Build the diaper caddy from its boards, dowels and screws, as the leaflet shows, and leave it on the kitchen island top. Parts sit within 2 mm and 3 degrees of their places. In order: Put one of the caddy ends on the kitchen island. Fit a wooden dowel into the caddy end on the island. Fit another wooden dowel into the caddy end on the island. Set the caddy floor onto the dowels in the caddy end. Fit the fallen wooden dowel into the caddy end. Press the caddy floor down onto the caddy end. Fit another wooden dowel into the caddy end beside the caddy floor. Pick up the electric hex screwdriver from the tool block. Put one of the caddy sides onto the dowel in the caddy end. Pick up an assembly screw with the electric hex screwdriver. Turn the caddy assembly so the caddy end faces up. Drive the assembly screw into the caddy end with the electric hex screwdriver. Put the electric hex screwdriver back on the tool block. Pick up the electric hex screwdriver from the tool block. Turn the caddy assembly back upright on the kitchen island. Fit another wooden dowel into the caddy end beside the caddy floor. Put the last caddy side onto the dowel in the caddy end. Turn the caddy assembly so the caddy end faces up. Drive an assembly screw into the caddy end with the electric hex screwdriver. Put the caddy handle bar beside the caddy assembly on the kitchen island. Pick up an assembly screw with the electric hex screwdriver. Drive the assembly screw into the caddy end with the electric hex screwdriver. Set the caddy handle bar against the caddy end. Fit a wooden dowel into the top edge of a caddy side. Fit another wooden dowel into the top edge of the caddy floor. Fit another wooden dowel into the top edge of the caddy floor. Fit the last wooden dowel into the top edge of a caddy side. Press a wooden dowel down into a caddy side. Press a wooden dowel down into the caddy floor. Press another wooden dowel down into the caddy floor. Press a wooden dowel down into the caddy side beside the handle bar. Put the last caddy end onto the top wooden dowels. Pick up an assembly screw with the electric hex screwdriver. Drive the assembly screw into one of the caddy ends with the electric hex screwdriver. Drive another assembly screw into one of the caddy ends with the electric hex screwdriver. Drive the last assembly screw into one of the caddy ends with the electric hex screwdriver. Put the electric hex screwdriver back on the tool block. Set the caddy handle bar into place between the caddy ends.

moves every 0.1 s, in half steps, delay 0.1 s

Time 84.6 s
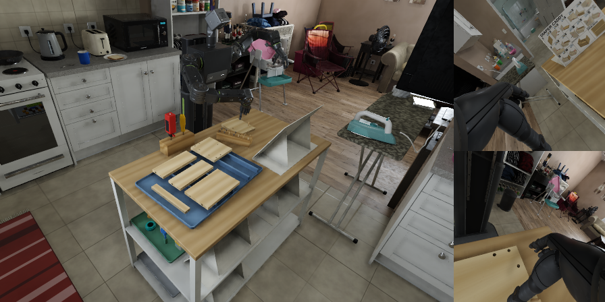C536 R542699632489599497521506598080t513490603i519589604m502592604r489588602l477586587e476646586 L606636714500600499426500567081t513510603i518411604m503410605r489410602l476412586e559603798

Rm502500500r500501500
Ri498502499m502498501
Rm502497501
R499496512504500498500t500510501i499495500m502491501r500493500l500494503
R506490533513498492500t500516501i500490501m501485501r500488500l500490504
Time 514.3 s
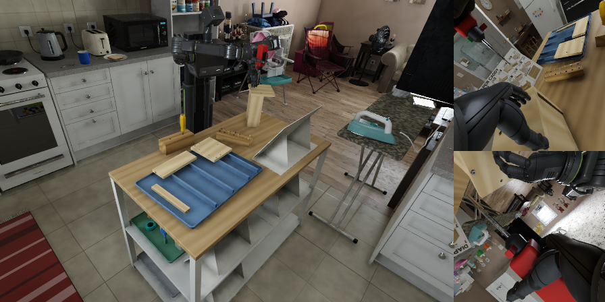C536 R569600616587504451549507587034t516495605i519543600m504540601r488541599l477546589e448593629 L552649649500600499470501595070t513502604i518420605m504419605r489419602l476418589e591603732

R530474562496494499500
R518484544
R507490525
R501494513498498499500
hold
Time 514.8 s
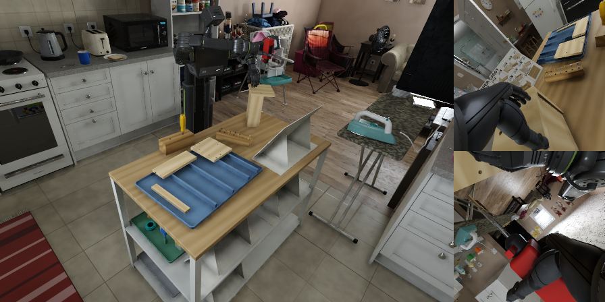C536 R576595627589502454546509588034t516495605i519543600m504540601r488541599l477546589e452590632 L552649649500600499470501595070t513502604i518420605m504419605r489419602l476418589e591603732

hold
hold
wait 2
R494498501
hold
hold
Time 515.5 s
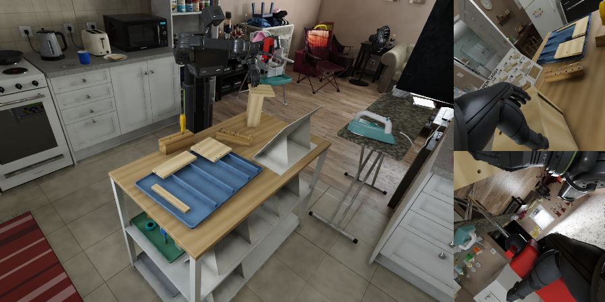C536 R575595627589502454545509589034t516495605i519543600m504540601r488541599l477546589e452591632 L552649649500600499470501595070t513502604i518420605m504419605r489419602l476418589e591603732

hold
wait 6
R496510502 L505502506500510500500
R496526502 L512506511500520500500
R497544501 L519510515500528500500
R497556501 L519512515501528498500
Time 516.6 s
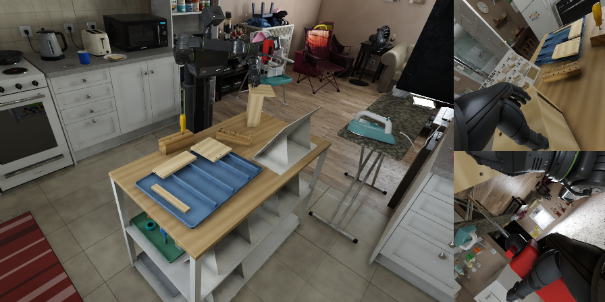C536 R575599627589502454545509589034t516495605i519543600m504540601r488541599l477546589e452594630 L554650650500600499479501598070t513502604i518420605m504419605r489419602l476418589e593605736

R497562501 L517510514503524499500
R494562501 L512508511503518499500
R494560501 L505508506500512500500
R494552501 L501512503
R496544502 L498514503500502500500
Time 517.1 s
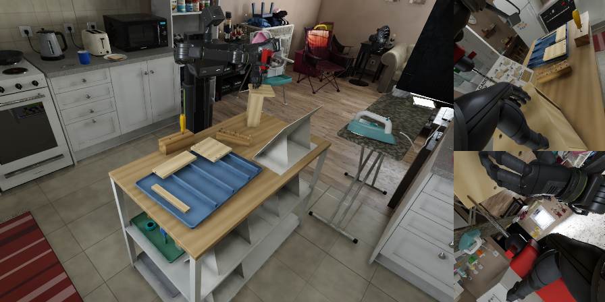C536 R575613627589502454545509589034t516495605i519543600m504540601r488541599l477546589e451604626 L557653652500600500492500600070t513502604i518420605m504419605r489419602l476418589e595608740

R497532501 L498514503
R497522501 L496514502
R497514501 L496516502
R497508501 L497520501
L499524502m500501501
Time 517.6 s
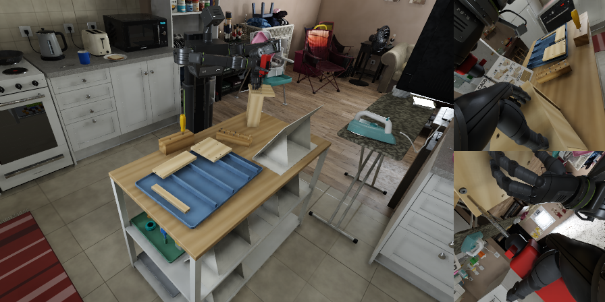C536 R575618627589501454545509589034t516495605i519543600m504540601r488541599l477546589e451609624 L557654652500600499491501600070t512502604i518420605m503419604r489419602l476418589e595609740

L499526502
Lm500501502
hold
Li500499500
Lt501499501
hold
R500498500 Lm501501502
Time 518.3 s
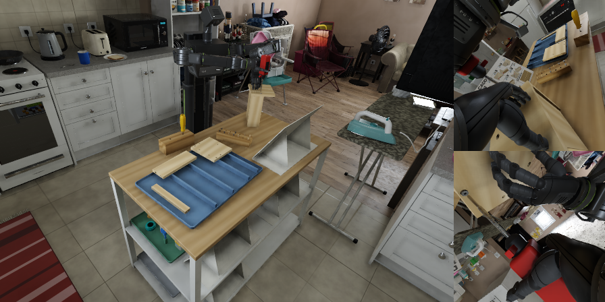C536 R575618627589501454545509589034t516495605i519543600m504540601r488541599l477546589e451609624 L557654652500600499491501600071t512503604i517420605m503419604r489419602l476418589e595609739

hold
Lm501500503
Lt502498501
hold
R501500498 Lt502498500
R504500498
hold
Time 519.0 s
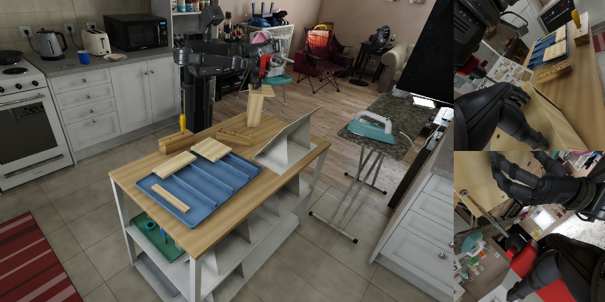C536 R575618627589501454545509589034t516495605i519543600m504540601r488541599l477546589e452609624 L557654652501600499491501600071t512502605i517419605m503420605r489419602l476418589e595609740

hold
hold
Lm501499502
Lt502497500
hold
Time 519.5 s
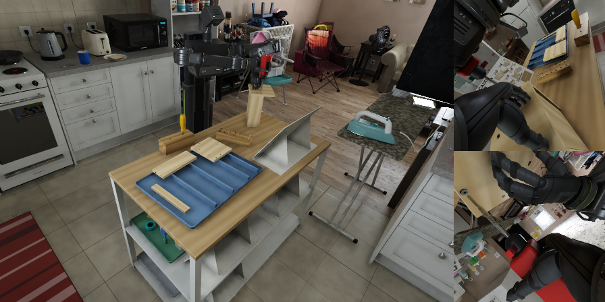C536 R575618627589501454545509589034t516495605i519543600m504540601r488541599l477546589e452609624 L557654652501600498492502600071t512503604i517419605m503420605r489419602l476418589e595609740

hold
Lt502497501
L499526502
hold
R501502498 Lt502497501
R501504498
R501506498
R501506498
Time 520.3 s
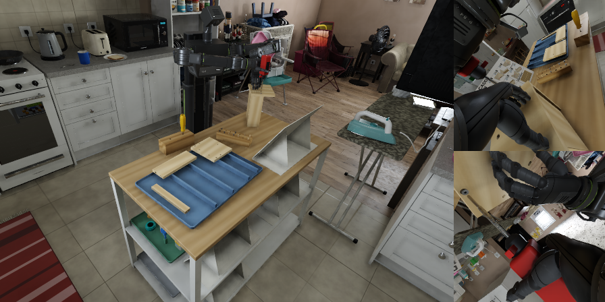C536 R575619627589501454545509589034t516495605i519543600m504540601r488541599l477546589e452610624 L557654652501600499491501600071t513502604i517419605m504419605r489419602l476418589e595609740

R500508500
R500508500 Lt502496501
R498508499
R499506497
hold
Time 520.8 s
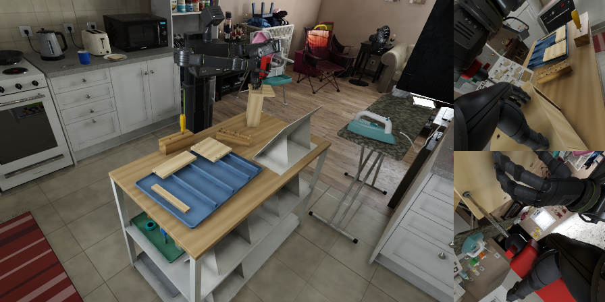C536 R575620627589501454545509589034t516495605i519543600m504540601r488541599l477546589e452611624 L557654652501600499491501600071t513502605i517419605m504419605r489419602l476418589e595609740

R500504500
Lm500499502
hold
hold
Lt502497500
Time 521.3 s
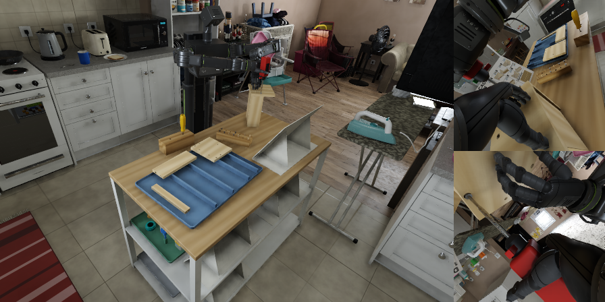C536 R575621627589502454545509589034t516495605i519544600m504540601r488541599l477546589e452612624 L557654652501600499492502600071t512502604i517419605m503419605r489419602l476418589e595609740

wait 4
R499508497
R499514497 Lm500500502
R499518497499500497500
R501520498
R502518497
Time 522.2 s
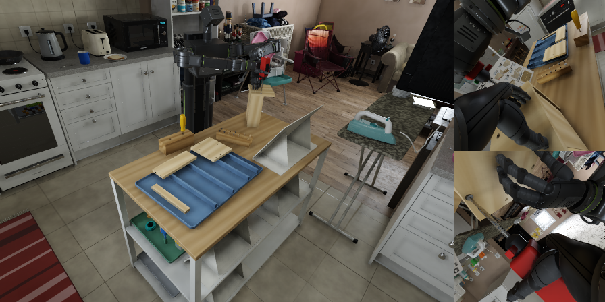C536 R575621627589500455545510589032t514496605i519544600m504539601r487541599l476547589e452613623 L557654652501600498492502600071t511502604i517419605m503419605r489419602l476418589e595609740

R502518497501502498500 Lm501501502
R502520497 Lt504497501
R502520497
Lt505497501
R505520496
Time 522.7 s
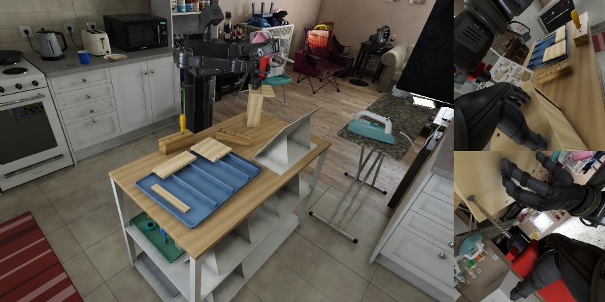C536 R575622627590500457542510590031t512498606i519544600m504539600r487541599l475548589e452614623 L557654652501600498492502600070t510501604i517419605m503418605r489419602l476418589e595609740

hold
Lt506498501m501502502
Lt507498501
R505518496 Lm501502501
Lm501502501
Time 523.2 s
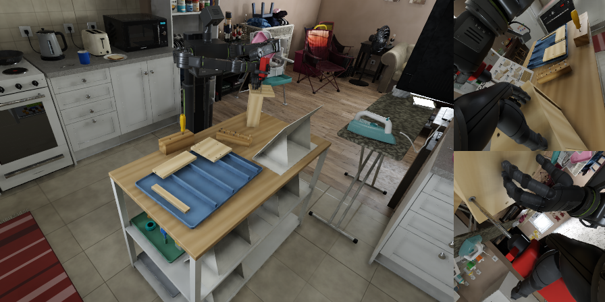C536 R575622627591501458541511590029t511500606i519545600m504539600r487541599l475549590e452613623 L557654652501600499492502600070t511502605i517419605m503419605r489419602l476418589e595609740

R507520497 Lt508498501
hold
hold
Lt509498500
R507516497503504495500 Lm501503502
R506512499503496495500
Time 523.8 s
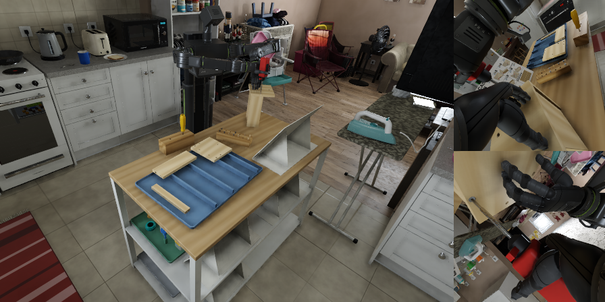C536 R575622627591501458542511590029t511500606i519545600m504539600r487541599l475549590e452613623 L557654652501600499492501600070t511502605i517419605m504419605r489419602l476418589e595609739

R506508499503492495500 Lt509498500
R504502498503494495500 Lt509498500
R504494501502496494500 Lt509497501
R504486501 Lt509497501m500503502
R504476501 Lt509496501
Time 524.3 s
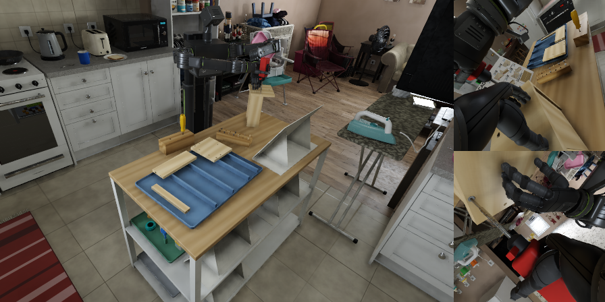C536 R575622627593501464536510593030t512499606i519544600m504538600r488540599l476548590e452614623 L557654652501600499492502600072t512503604i517419605m504420605r489419602l476418589e595609740

R502468501501502496500
Lm499501502
R499488502t497525501i497487492 Lt508494501
R500496500t497524501
Rt496524502 Lt507495501m498502502
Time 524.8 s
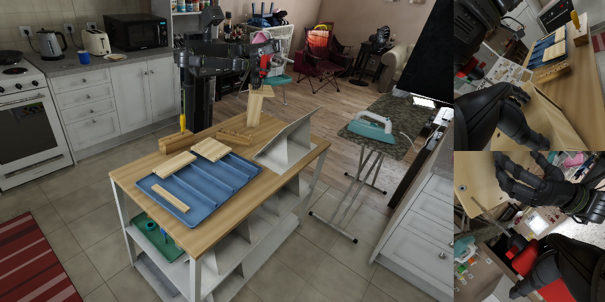C536 R575618627593500464536509593029t514499606i520545600m504538600r488540599l476548589e452612624 L557654652501600499492501600071t514503604i517419605m505420605r489419602l476418589e595609740

Rt496523502i496487492 Lt507494501
Lm498501502
hold
Lm497501503
Lt506494501
hold
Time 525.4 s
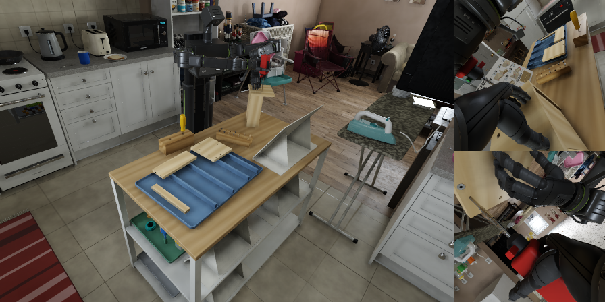C536 R575618627593499463536509593031t513497605i521544600m504538600r488540599l476548589e452613624 L557654652501600499493501600071t514503604i517419605m504419605r489419602l476418589e595609740

R499502497 Lt506494501
Lt506494501
hold
Lm498501502
Lt505493501
hold
Lm498501501
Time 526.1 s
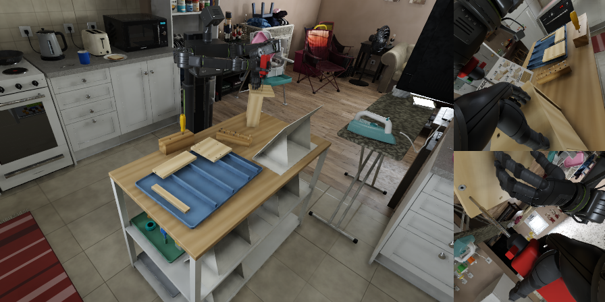C536 R575618627593499463536509593031t513497605i521544600m504538600r488540599l476548589e452613624 L557654652501600498493502600071t513502604i517419605m503419606r489419602l476418589e595609740

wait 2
Lt505493501
hold
R500490500
R500468500 Lt504493501
R486450493503500499500
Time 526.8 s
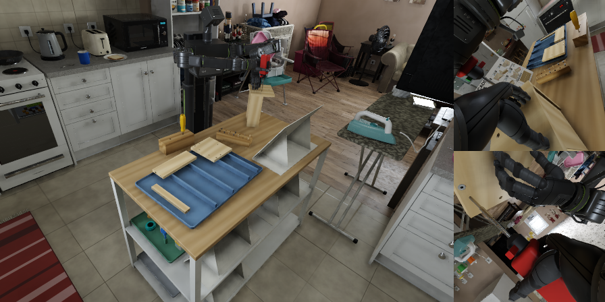C536 R575616627593499463537509593031t513497605i521544600m504538600r488540599l476548590e452612624 L557654652501600499493501600071t513503604i517419605m503419605r489419602l476418589e595609740

R455448476505498496500
R424460462507498493500 Lt504492501
R399480452507498490500
R387496453507498490500 Lm498502502
R383504455505500489500
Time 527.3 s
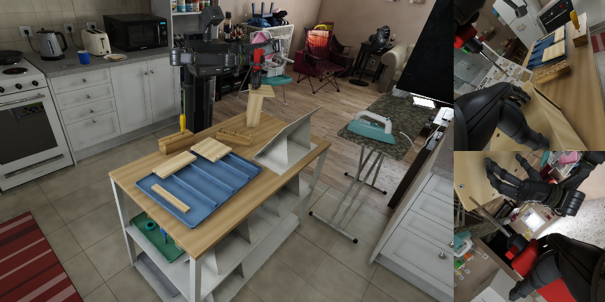C536 R560609621593496464536503593031t513497605i521544600m504538600r488540599l476548590e437612622 L557654652500600499493501600071t513502604i517419605m503419605r489419602l476418589e595609740

R383508458501502491500 L502524501503494499500t504492501
R383508458499504494500 L500522500503490499500
R382508460497508498500 L500520500503482502500
R382506462498510499500 L497518501503474502500m498502503
R381506464499514502500 L497518501503468502500e492486480
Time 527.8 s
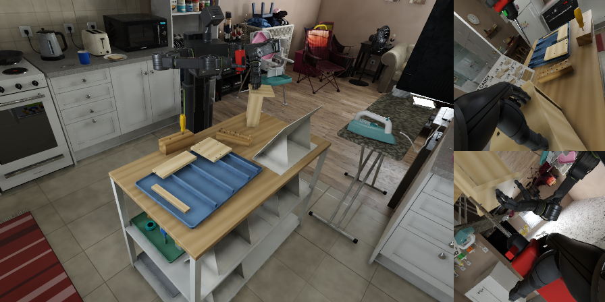C536 R534610612591491460540501592031t513497605i521544600m504538600r488540599l476548589e413618623 L556654652500600499485501599070t512501605i517419605m504420605r489419602l476418589e595609738

R383504465502516504500 L497518501503464499500e491486474
R382504467503520507500 L499520502504464501500m498501502
R382504470505522506500 L500520500504462501500t504496500
R383504472507524507500 L500520500503462502500t504497500m497501501e484478470
R385502476509526508500 L500520500503464502500t504499500e478468468
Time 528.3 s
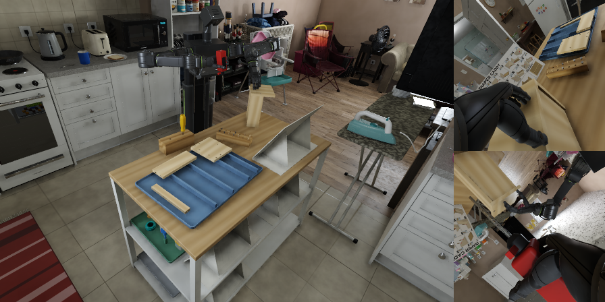C536 R507611604585495447553500585031t513497605i521544600m504538600r488540599l476548590e390619634 L555654651501600498461502592065t515496605i517419605m504420606r489419602l476418589e593605734

R387502480508530510500 L500520500505464503500t500503500e473456469
R395502483505532511500 L500518500505464503500t497505500e471456468
R405500486501532513500 L500518500505464503500t496505500m498500502e468456466
R418500489500532514500 L500518500505464503500e465456466
R429498490497530515500 L500518500507466505500e464460468
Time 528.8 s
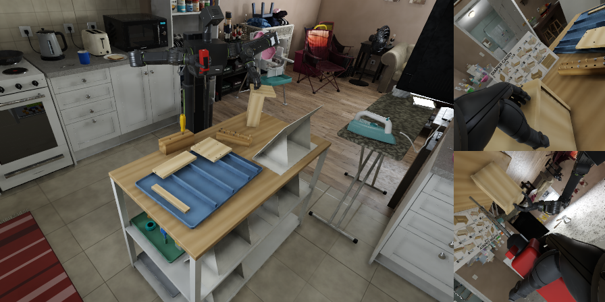C536 R484612600571502430570503571031t513497605i521544600m504538600r488540599l476548590e374625648 L554654650501600497439503579070t513502605i517419605m502419605r489419602l476418589e586594728

R445498491496528512500 L502518501507472505500m499500502e469468471
R460496492496522509500 L502518501507478505500e475478476
R475498495497516508500 L503518502505482503500i500501500e479482481
R487498498498510506500 Lm500502502e484490484
R494498501
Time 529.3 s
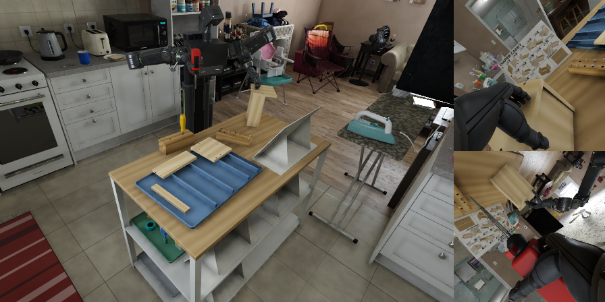C536 R475612598559504419580510559031t513497605i521544600m504538600r488540599l476548590e370630654 L554654649502600498427503569071t513502605i517419605m502418605r489419602l476418589e581588725

Lm500503502
L502518504505498506500m501503502
Li500501500
Lm501504502
hold
Li500501500
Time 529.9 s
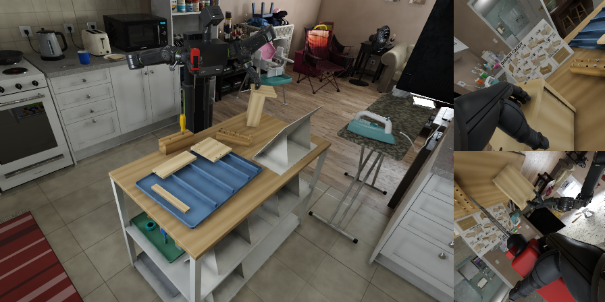C536 R474612599558504419580510559031t513497605i521544600m504538600r488540599l476548590e370630654 L554654649502600498427503568071t513502605i518420605m504418605r489419602l476418589e580587724

hold
hold
R507498505 Lm499504502
Lm498504502
R507498505
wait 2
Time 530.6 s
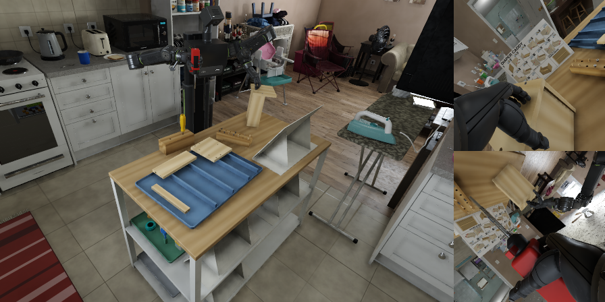C536 R475612599558504419580510559031t513497605i521544600m504538600r488540599l476548590e370630654 L554654649502600498427503568070t513502605i518420605m504419605r489419602l476418589e580587724

Li500500501
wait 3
Li501500500m498505502
hold
Li501500499
hold
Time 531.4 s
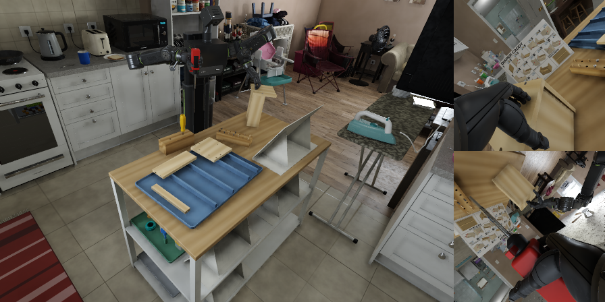C536 R475612599558504419580510559031t513497605i521544600m504538600r488540599l476548590e370630654 L554654649502600498427503568070t513502605i517420606m503419605r489419602l476418589e580587724

L499520504e494498491
L495520504m499505502e488492489
L492518502e483488486
L490518500e486492485
L490518500m499506502e489496485
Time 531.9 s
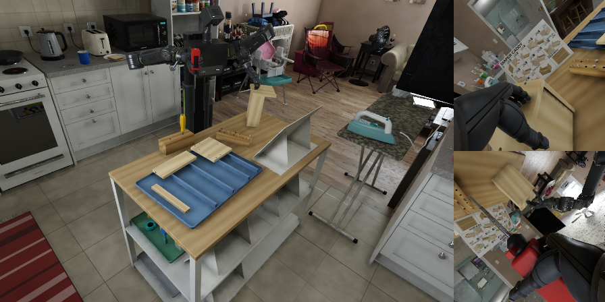C536 R475612599558504419580510559031t513497605i521544600m504538600r488540599l476548590e370630654 L553654649502600498427503568071t513502605i518420605m503419605r489419602l476418589e578584723

L490518500
L492518502
L493516503
L497512505
L499506504m499506503
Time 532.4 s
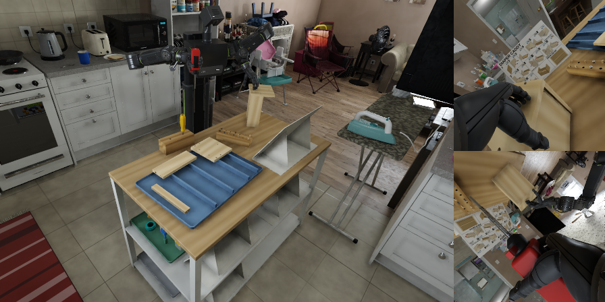C536 R475612599558504419580510559031t513497605i521544600m504538600r488540599l476548590e370630654 L551654648502600498427503568071t513502605i518420605m503418605r489419602l476418589e576583722

L501498506
L501488506m500507502
L501478506e494488508
L499472504e489480509
Lm500497498
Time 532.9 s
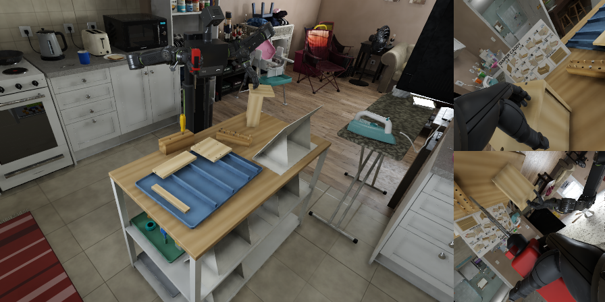C536 R475612598559505419580510559031t513497605i521544600m504538600r488540599l476548590e370630654 L551651648500600500427500568067t513502605i518420605m503425607r489419602l476418589e575582723

Lm500495498
hold
hold
hold
hold
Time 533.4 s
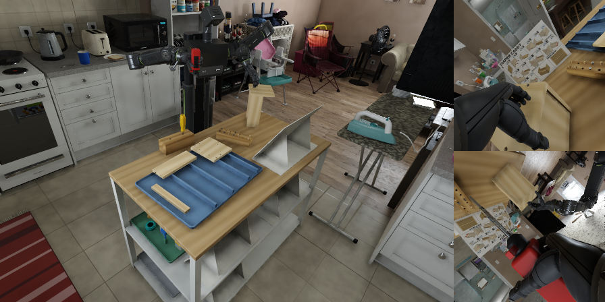C536 R475612599558505419580510559031t513497605i521544600m504538600r488540599l476548590e370630654 L551650648500600500427500568070t513502605i518420605m503420605r489419602l476418589e575581724

hold
hold
hold
L504498505
hold
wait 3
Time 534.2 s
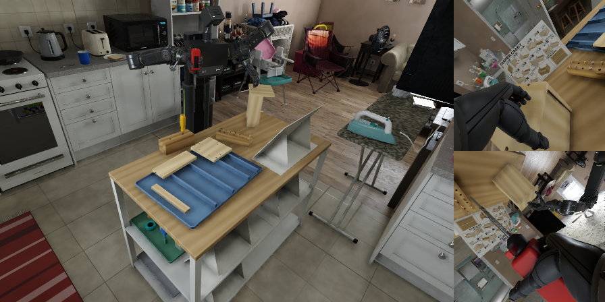C536 R475612599558505419580510559031t513497605i521544600m504538600r488540599l476548590e370630654 L551650648500600500427500568070t513502605i518420605m503420605r489419602l476418589e575581724

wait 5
L488502489494512501500t500497500i499506501m500504500r500504500l501502501
L476502471486526503500t500492500i499512501m500510500r500510500l501507503
L466494454476544500500t500490499i500512500m500512500r500512500l501509502
L463482445466554496500t500491500i500504500m500505500r500505500l500510502
L465470449461562490500t500498500i500503500m500504500r500505500l500505500e518516510
L466464457459564486500t499500500i500501500m501500500r500502500l500502500
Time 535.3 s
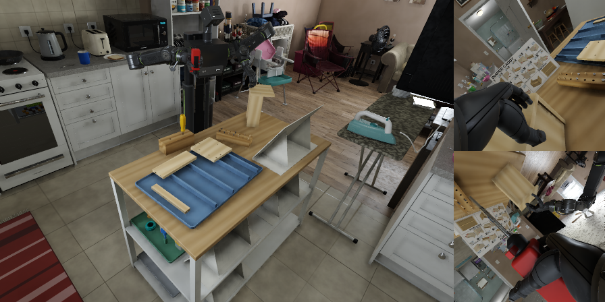C536 R475612599558505419580510559031t513497605i521544600m504538600r488540599l476548590e370630654 L545649639499599487446511583049t513492605i518431606m503430605r489429602l477429592e577584723

L468464473460566484500t500489499i500508499m501504499
L467470487463566487500t500500499i500501500m500501500
L465480505465568491500t501494500i500503500m500503500
L463490518467570494500t500503500i500497500m500500501
L462500534467572502500t500501500e556566553
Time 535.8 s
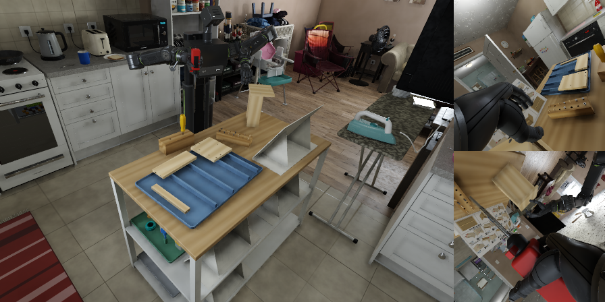C536 R475612599559505419580510559031t513497605i521544600m504538600r488540599l476548590e370630654 L537642634495592461492538592041t513488604i518435606m503433605r489431602l477430592e585591730

L461508549467572506500m500499500
L469516566464570509500
L480524578460566512500
L504536593454560510500
L525550605452552506500
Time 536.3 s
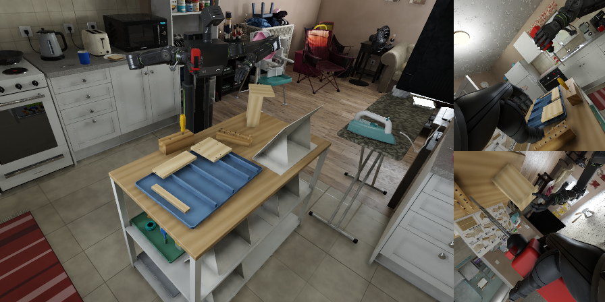C536 R475612599559505419580510559031t513497605i521544600m504538600r488540599l476548590e370630654 L530645645468579448533561572044t513489604i518433605m503432605r489432602l477430592e597614745

L544564608455540495500
L554574608460530484500
L554582601465524473500
L552588594471522465500
L550594586475522456500
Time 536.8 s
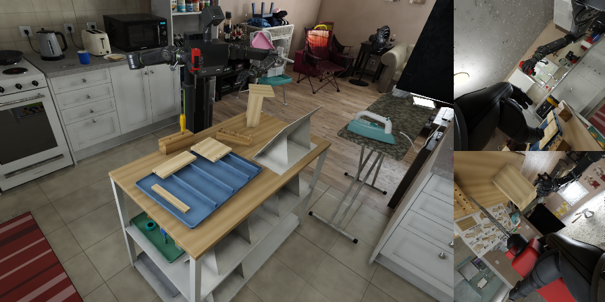C536 R475612599559505419580510559031t513497605i521544600m504538600r488540599l476548590e370630654 L539658666459564435554574539044t513489604i518433605m503432605r489432602l477430592e597635772

L547598576475524449500
L542598558472526442500
L538594536469528440500
L532584503463526438500
L530574474459522440500
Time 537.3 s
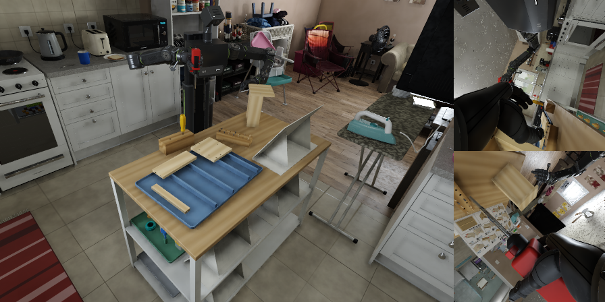C536 R475612599559505419580510559031t513497605i521544600m504538600r488540599l476548590e370630654 L549678678472563427584552512044t513489604i518433605m503432605r489432602l477430592e595637778

L526566455456520440500
L525564449458516442500
L525564471469514447500
L524560497483512454500
L519548518494510467500
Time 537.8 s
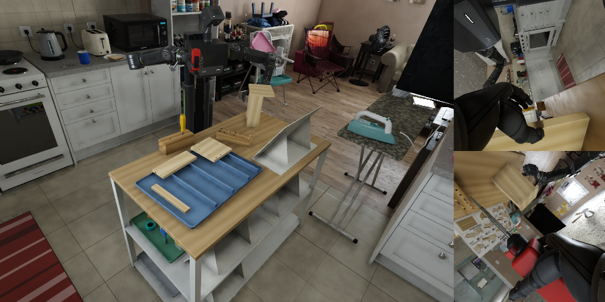C536 R475612599558505419580510559031t513497605i521544600m504538600r488540599l476548590e370630654 L555693669484548414599513490044t513489604i518433605m503432605r489432602l477430592e596643770

L516534523502508477500
L509520518
hold
L501502503501500498500
hold
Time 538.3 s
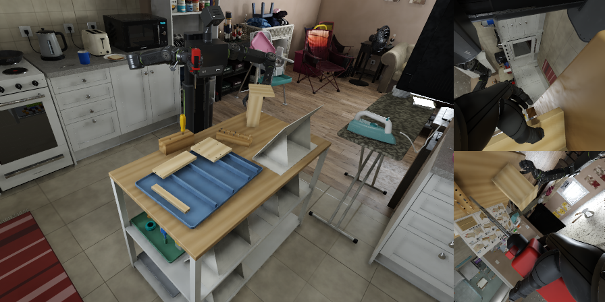C536 R475612599558505419580510559031t513497605i521544600m504538600r488540599l476548590e370630654 L557699672487550414599500485044t513489604i518433605m503432605r489432602l477430592e596643771

L499498502
hold
hold
hold
hold
hold
L499498502
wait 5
L499500502
hold
L498502499
L497504491
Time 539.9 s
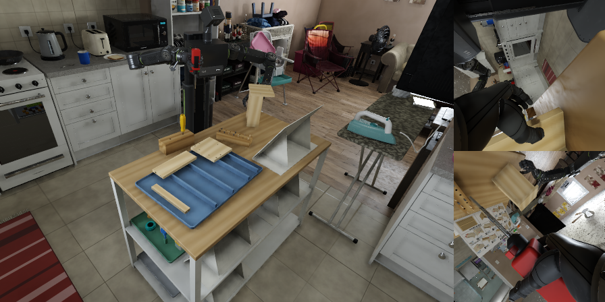C536 R475612599558505419580510559031t513497605i521544600m504538600r488540599l476548590e370630654 L557699672487550414599500485044t513489604i518433605m503432605r489432602l477430592e596643770

L495510482
L492514473e504512466
L490518469e504512459
L491520464
L489522466
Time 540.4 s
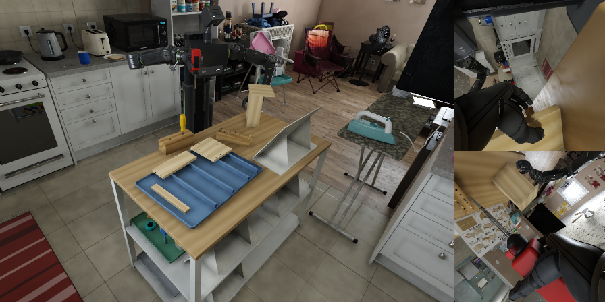C536 R475612599558505419580510559031t513497605i521544600m504538600r488540599l476548590e370630654 L556702666487550414599500485044t513489604i518433605m503432605r489432602l477430592e597645764

L486520468
L479516474
L471508482
L465504488
L460500487
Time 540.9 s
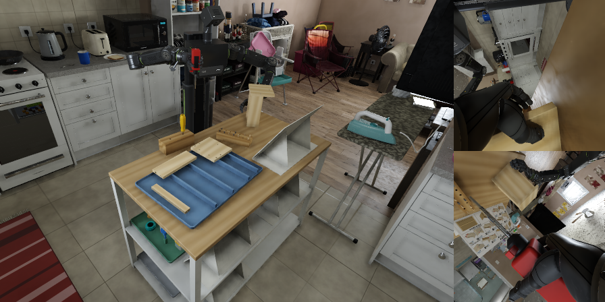C536 R475612599558505419580510559031t513497605i521544600m504538600r488540599l476548590e370630654 L551705660487550414599500485045t513490604i518433605m503432605r489432602l477430592e596648757

L458498483
L459498479t500498500
L461498475t500497500
L463498472
L464498471t499496500
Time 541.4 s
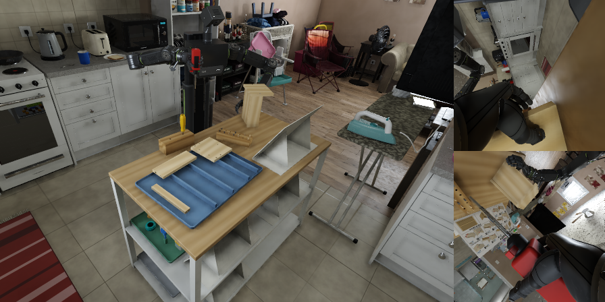C536 R475612599558505419580510559031t513497605i521544600m504538600r488540599l476548590e370630654 L543705656487550414599500485046t513491604i518433605m503432605r489432602l477430592e596649750

L467498470
L472498471
L477498474
L480498479
L487498484
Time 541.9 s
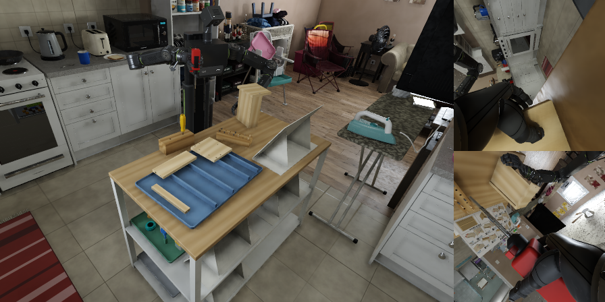C536 R475612599558505419580510559031t513497605i521544600m504538600r488540599l476548590e370630654 L537705649487550414599500485044t513488604i518433605m503432605r489432602l477430592e595650742

L492498490
hold
L497500501t499499501
hold
hold
